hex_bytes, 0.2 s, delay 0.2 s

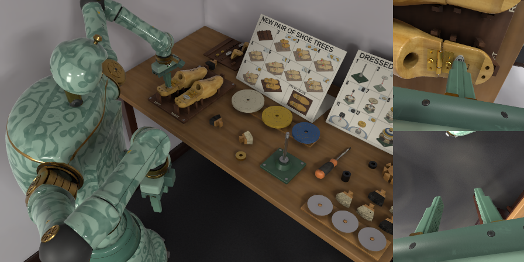R -145 862 619, -1 100 0, 21 0 98, 53. L -184 1056 1352, 0 100 0, -74 0 -67, 0. Base. Camera 1982, -4 71 71, 100 6 0

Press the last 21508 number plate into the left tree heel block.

8008008008008008008588027D974F8027FF88EFFF800800800
